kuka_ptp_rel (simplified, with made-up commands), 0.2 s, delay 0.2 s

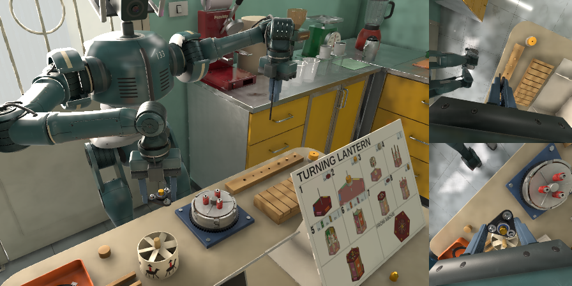R joints 91 37 -86 95 -89 95 -94, 486 -158 948, 0 0 -100, 48 88 0, 57. L joints 126 65 -106 110 -71 101 142, 395 312 1061, 0 1 -100, 99 13 0, 5. Torso joints 352. Base. Camera 1049 -415 1456, -69 52 -51, 60 80 1

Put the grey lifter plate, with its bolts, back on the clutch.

R: PTP_REL {A1 -0.02, A2 -6.69, A3 -0.15, A4 -5.32, A5 -0.40, A6 -0.19, A7 1.35}
R: GRIP(45.0)
L: GRIP(0.0)
